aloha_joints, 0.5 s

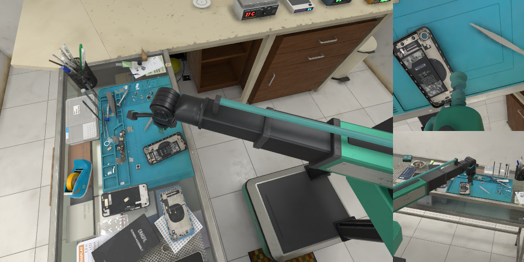R joints 31 90 123 123 0 -78 149, 705 -397 49, 18 -11 -98, -2 -99 10, 40. Torso joints 560. Camera 669 -93 650, -12 -41 -90, -97 26 1
[0.546, 1.568, 0.123, 0.123, 0.004, -1.357, 2.605, 1.00, 0.560]

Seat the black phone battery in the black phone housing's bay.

[0.623, 1.530, 0.163, 0.163, 0.002, -1.501, 2.609, 1.00, 0.560]
